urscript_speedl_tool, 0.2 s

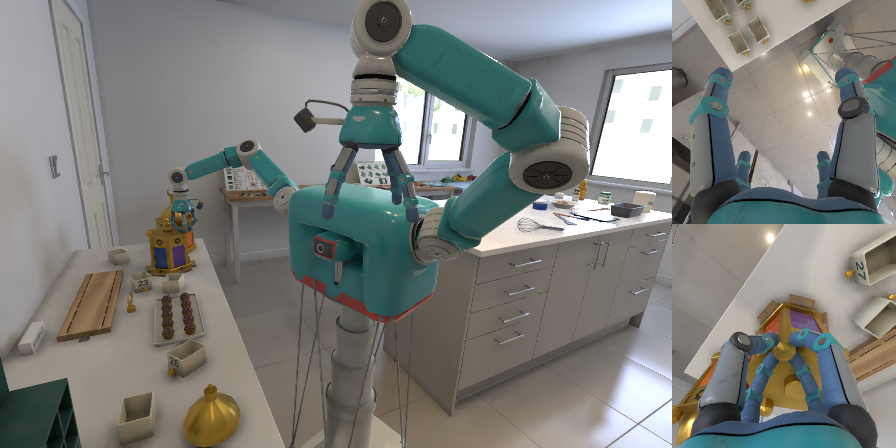R -596 405 1300, 1 100 1, -90 1 -43, 19, tips 0 -16 123, 16 0 123, 0 16 122, -16 0 123. L 46 93 452, 0 100 0, -71 0 70, 126, tips 0 73 123, 73 0 123, 0 -73 123, -73 0 123. Base. Camera 577, 1 27 96, 100 -4 0

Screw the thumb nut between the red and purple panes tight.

speedl(in_tool([0.000, 0.000, 0.000, -0.03, -0.03, -0.30]), a=5) # right
rq_move(214) # right
set_thumb([0.000, -0.049, 0.018]) # right
set_index([0.066, 0.003, 0.028]) # right
set_middle([0.000, 0.059, 0.025]) # right
set_ring([-0.064, 0.003, 0.028]) # right
speedl(in_tool([0.000, 0.000, 0.000, 0.00, 0.00, 0.00]), a=5) # left
rq_move(0) # left
set_thumb([0.000, 0.000, 0.000]) # left
set_index([0.000, 0.000, 0.000]) # left
set_middle([0.000, 0.000, 0.000]) # left
set_ring([0.000, 0.000, 0.000]) # left
set_base([0.000, 0.000, 0.00])
